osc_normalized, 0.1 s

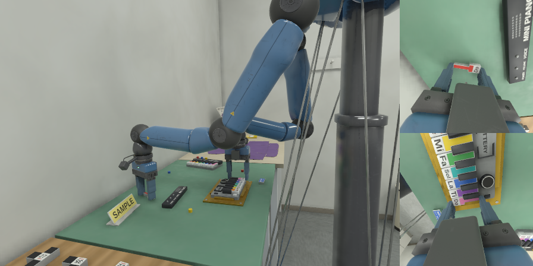R 280 -57 836, 0 0 -100, 100 0 0, 59. L 584 152 817, 0 0 -100, -90 43 0, 59. Base. Camera 95 885 1161, 34 -93 -15, -94 -33 -5

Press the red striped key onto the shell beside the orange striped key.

[0.000, 0.000, -0.012, 0.000, 0.000, 0.000, -0.06, 0.000, 0.000, 0.000, 0.000, 0.000, 0.000, -0.07, 0.000, 0.000, 0.000]
